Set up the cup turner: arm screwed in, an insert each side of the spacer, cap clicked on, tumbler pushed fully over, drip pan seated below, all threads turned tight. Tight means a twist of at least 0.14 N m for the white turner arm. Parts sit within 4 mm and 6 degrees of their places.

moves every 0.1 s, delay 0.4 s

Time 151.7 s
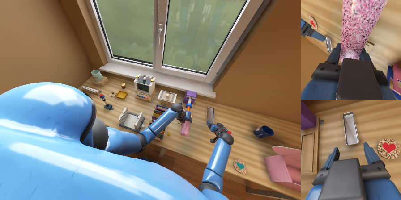C552 R632694338527565571594500465078e568652233 L577688341553584503419550530059e485649289

L502500504
L504500508500499500500
L504500510
L503500510
L503499509
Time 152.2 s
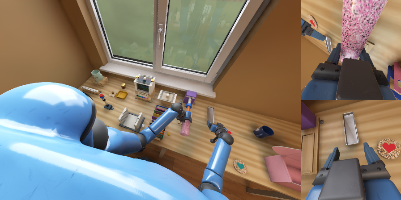C552 R632694339527565571594500465078e568652233 L577688342553584503419550530059e485649289

L503499509
L502499508
hold
hold
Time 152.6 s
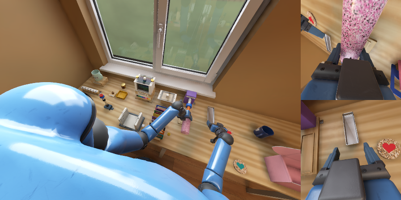C552 R632694339527565571594500465078e568652233 L579689346553584503419550529059e487648292

L506499516
L510499526
L512498535501499500500
L513499538
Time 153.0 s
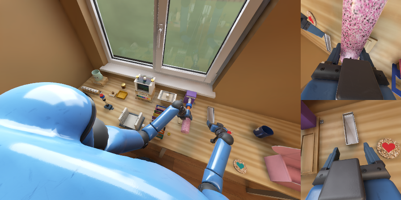C552 R632694339527565571594500465078e568652234 L579689347553585503419550529059e488647294

L512499534
L510498527
L508498521
L506499518
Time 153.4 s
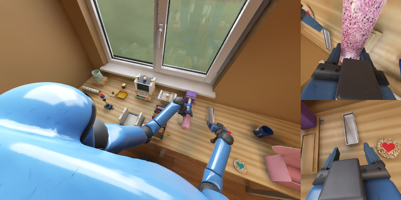C552 R633693339527564572594500465078e568652234 L583689356552585502418550529059e493644300

L506499517
L506499517
L505499513
hold
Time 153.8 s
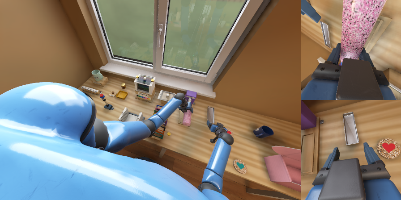C552 R632694339527564571594500465078e568652234 L586689364552585502418550529059e498638306

hold
hold
L506498516
L509499525
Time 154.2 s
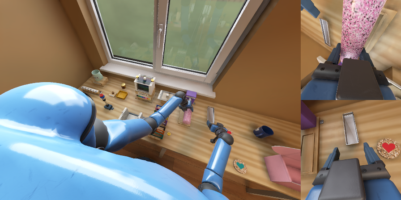C552 R632694339527564571594500465078e568652234 L586689367552585502418550529059e500636309

L511499529
L511499529
L509499524
L507499518
L506499515
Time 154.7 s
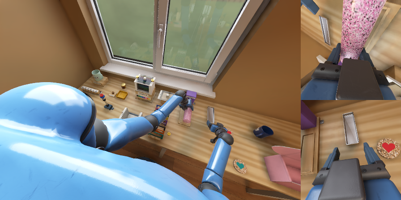C552 R633693339527564572594500465078e568652234 L588689371552585502418550529059e503633313

L505499514
L504499512
hold
hold
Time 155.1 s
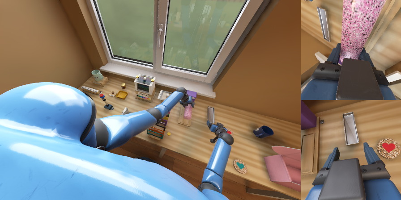C552 R632694339527564572594500465078e568652234 L590689378552585502418550529059e507625319

hold
L502499504501499500500
L500499500500500500521
L500500499
